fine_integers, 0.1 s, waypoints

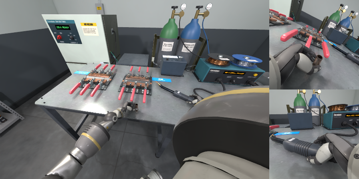R 344 -684 22, 75 5 -66, 29 -92 25, 34, tips 13 16 104, 18 65 105, 3 61 105, -11 59 102, -23 58 92. L 518 -293 39, -34 -84 -42, -93 37 0, 22, tips 14 -21 104, 18 -56 105, 3 -55 106, -10 -49 101, -23 -52 92. Head -36 40. Camera 192 -50 541, 62 -45 -64, -58 -81 0
34411,-68393,2163,27071,5646,12336,3416,1325,1603,10439,1809,6461,10519,302,6099,10544,-1078,5895,10212,-2347,5829,9178,51804,-29267,3927,11683,-17293,7471,2210,1383,-2090,10395,1797,-5614,10542,298,-5506,10555,-1041,-4889,10123,-2272,-5210,9200,-6212,6991

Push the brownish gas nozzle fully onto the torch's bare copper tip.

34443,-68394,2244,27039,5694,12212,1937,1718,5861,8446,1761,4044,9812,353,4601,10047,-978,5295,10112,-2339,5683,9177,51860,-29219,4023,11681,-17289,7477,3595,1292,-1439,10403,1796,-6317,10545,299,-6308,10458,-1040,-5962,10147,-2272,-6210,9200,-6260,6989
